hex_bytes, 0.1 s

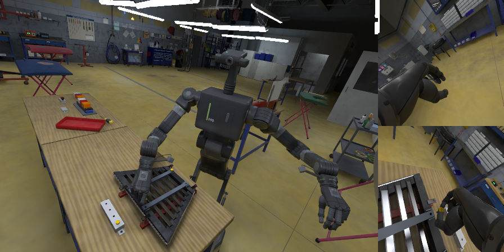R -97 641 546, 0 100 -6, -4 -6 -100, 4, tips 18 33 106, 18 59 108, 6 45 63, -10 42 56, -22 42 51. L 617 545 453, -8 93 -36, 19 37 91, 23, tips 16 -28 125, 24 -65 126, 6 -65 125, -10 -40 66, -22 -39 60. Base. Camera 1587, 7 43 90, 99 -15 0

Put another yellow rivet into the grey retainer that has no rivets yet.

80C7FB8358007F77F6FFF8008008008008008008008008008008008008008008007FF7FD804800800800C37800800800800800800800800800800800800800800800800800800
